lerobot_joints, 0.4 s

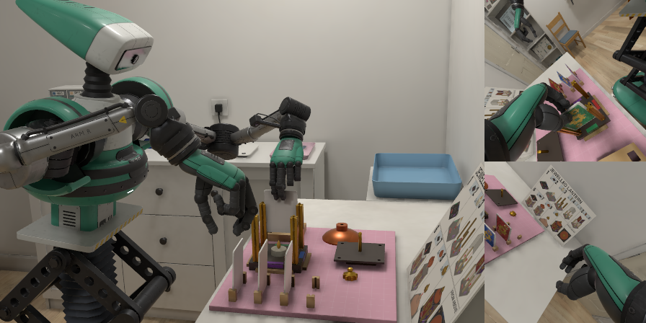R joints 76 95 -51 122 92 -68 14, 441 -345 264, 0 0 -100, 97 26 0, 24, tips 15 27 124, 23 66 125, 6 66 125, -10 40 66, -22 39 60. L joints 54 49 -36 108 99 -87 -46, 439 136 171, -1 -6 -100, 5 100 -6, 0, tips 15 -40 125, 24 -55 125, 7 -53 126, -10 -42 60, -21 -40 54. Torso joints 242. Base. Camera 700 -1192 585, -25 94 -24, 97 25 -4
{"right_j1.pos": 75.5, "right_j2.pos": 94.9, "right_j3.pos": -51.3, "right_j4.pos": 121.7, "right_j5.pos": 92.1, "right_j6.pos": -67.6, "right_j7.pos": 14.4, "right_grip.pos": 25, "right_thumb_x.pos": 15.1, "right_thumb_y.pos": 27.3, "right_thumb_z.pos": 124.3, "right_index_x.pos": 23.4, "right_index_y.pos": 66.1, "right_index_z.pos": 124.9, "right_middle_x.pos": 6.0, "right_middle_y.pos": 65.9, "right_middle_z.pos": 125.4, "right_ring_x.pos": -10.0, "right_ring_y.pos": 39.8, "right_ring_z.pos": 66.5, "right_little_x.pos": -21.5, "right_little_y.pos": 39.4, "right_little_z.pos": 60.0, "left_j1.pos": 54.0, "left_j2.pos": 49.0, "left_j3.pos": -36.2, "left_j4.pos": 107.6, "left_j5.pos": 98.9, "left_j6.pos": -86.6, "left_j7.pos": -46.1, "left_grip.pos": 0, "left_thumb_x.pos": 15.3, "left_thumb_y.pos": -39.5, "left_thumb_z.pos": 124.7, "left_index_x.pos": 23.5, "left_index_y.pos": -54.8, "left_index_z.pos": 125.2, "left_middle_x.pos": 6.8, "left_middle_y.pos": -53.4, "left_middle_z.pos": 125.9, "left_ring_x.pos": -10.1, "left_ring_y.pos": -41.7, "left_ring_z.pos": 60.1, "left_little_x.pos": -21.4, "left_little_y.pos": -40.3, "left_little_z.pos": 54.3, "t1.pos": 241.6, "forward.pos": 0.0, "left.pos": 0.0, "turn_left.pos": 0.0}

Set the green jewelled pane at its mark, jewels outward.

{"right_j1.pos": 75.5, "right_j2.pos": 94.9, "right_j3.pos": -51.3, "right_j4.pos": 121.7, "right_j5.pos": 92.1, "right_j6.pos": -67.6, "right_j7.pos": 14.4, "right_grip.pos": 25, "right_thumb_x.pos": 15.1, "right_thumb_y.pos": 27.4, "right_thumb_z.pos": 124.3, "right_index_x.pos": 23.9, "right_index_y.pos": 66.6, "right_index_z.pos": 124.7, "right_middle_x.pos": 6.0, "right_middle_y.pos": 66.1, "right_middle_z.pos": 125.5, "right_ring_x.pos": -10.0, "right_ring_y.pos": 39.8, "right_ring_z.pos": 66.6, "right_little_x.pos": -21.3, "right_little_y.pos": 39.4, "right_little_z.pos": 60.1, "left_j1.pos": 51.0, "left_j2.pos": 50.1, "left_j3.pos": -38.1, "left_j4.pos": 107.5, "left_j5.pos": 97.7, "left_j6.pos": -83.2, "left_j7.pos": -48.9, "left_grip.pos": 0, "left_thumb_x.pos": 16.0, "left_thumb_y.pos": -45.8, "left_thumb_z.pos": 122.8, "left_index_x.pos": 23.1, "left_index_y.pos": -52.5, "left_index_z.pos": 124.4, "left_middle_x.pos": 6.2, "left_middle_y.pos": -49.6, "left_middle_z.pos": 123.8, "left_ring_x.pos": -10.3, "left_ring_y.pos": -41.7, "left_ring_z.pos": 59.3, "left_little_x.pos": -21.6, "left_little_y.pos": -40.4, "left_little_z.pos": 53.8, "t1.pos": 241.6, "forward.pos": -0.2, "left.pos": 0.0, "turn_left.pos": 0.0}
